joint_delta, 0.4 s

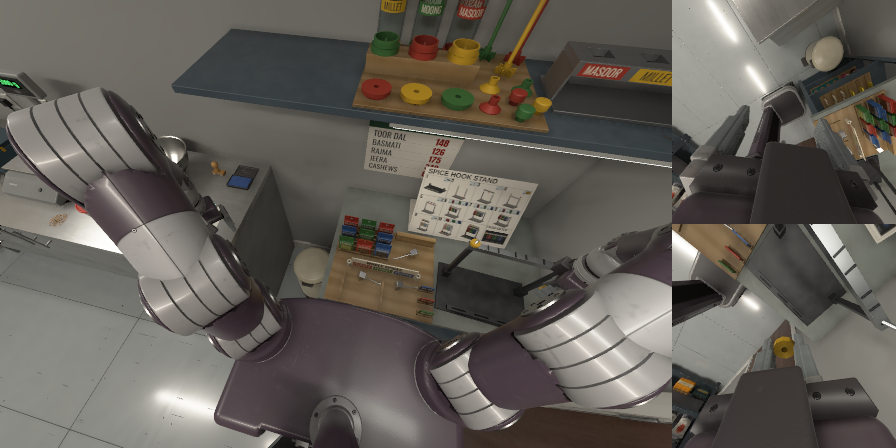R joints 47 22 27 94 0 37 -98, 328 -472 347, -1 1 -100, 78 -63 -1, 29. L joints 50 3 29 115 0 34 -1, 254 421 392, 0 1 -100, 76 -65 0, 94. Torso joints 970. Base. Camera 9 16 982, 52 13 -85, 24 -97 0

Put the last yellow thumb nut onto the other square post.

R507512497488503505491471 L491489501511496498512500 B501474501
